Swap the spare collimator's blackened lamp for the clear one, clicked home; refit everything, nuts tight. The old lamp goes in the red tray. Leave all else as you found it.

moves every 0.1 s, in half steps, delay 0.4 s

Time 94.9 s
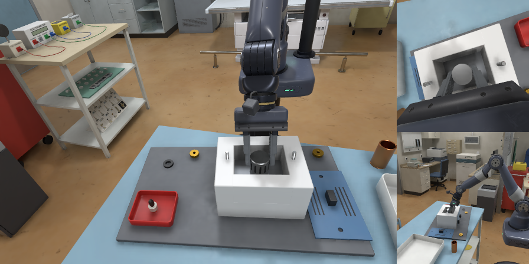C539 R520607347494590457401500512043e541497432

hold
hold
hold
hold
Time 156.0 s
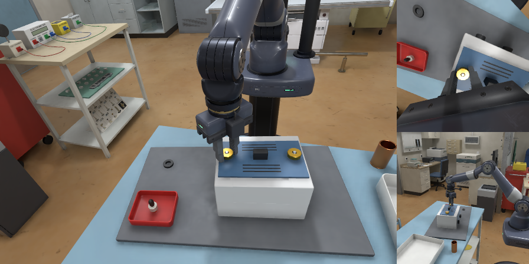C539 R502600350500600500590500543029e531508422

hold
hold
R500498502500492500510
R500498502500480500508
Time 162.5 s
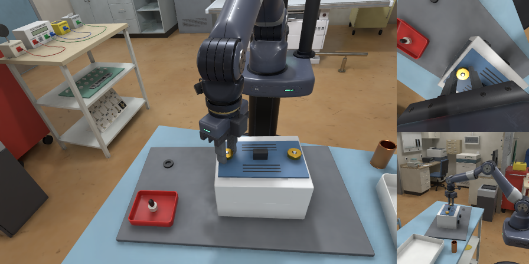C539 R502600350500600500565500576034e531508422

R500478504
R500456504498498502520
R500440508492488508500
R504438514486478512500
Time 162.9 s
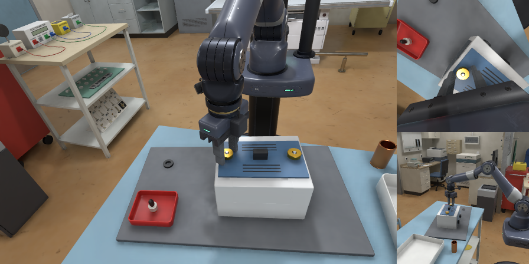C539 R502600350500600500566500575040e531508422

R508440528482474514500
R513448542482474514500
R517454548480474514500
R519458550480472512500
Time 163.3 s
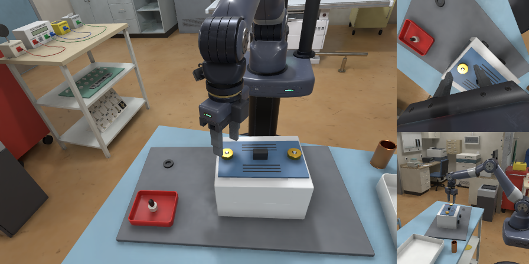C539 R502591351496600496561505579057e533504426

R519460550482474510500
R517462544482478508500
R515470534486482506500
R510482524490488504500
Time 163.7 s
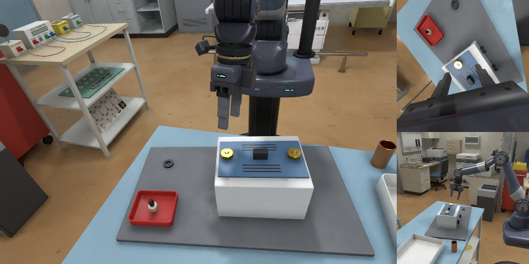C539 R505580359488597480542523587060e540491441

R504492512
hold
hold
hold
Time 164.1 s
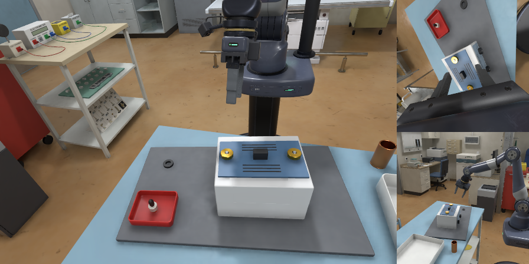C539 R509573367486593467527536589060e545483457

hold
hold
hold
hold
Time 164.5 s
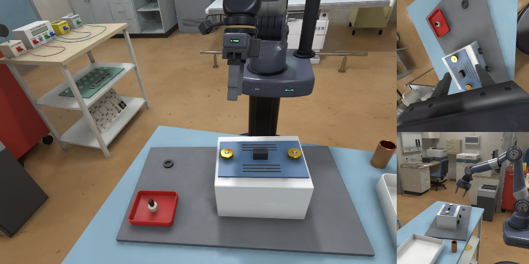C539 R509572368486593465525537589060e546482460

hold
hold
hold
hold
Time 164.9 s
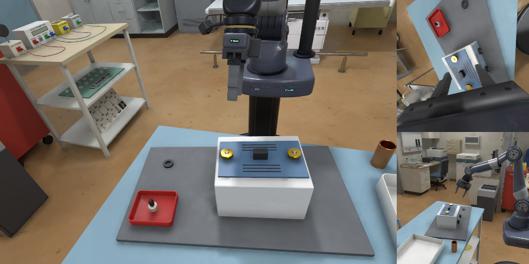C539 R509572368486593465525537589060e546482460

hold
hold
hold
hold
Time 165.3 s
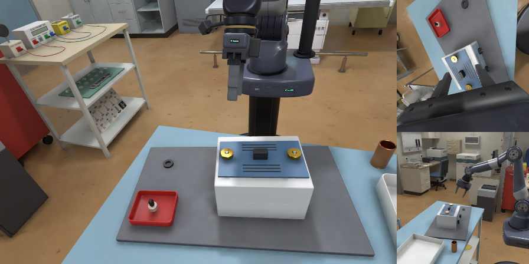C539 R509572368486593465526537589060e546482460

done
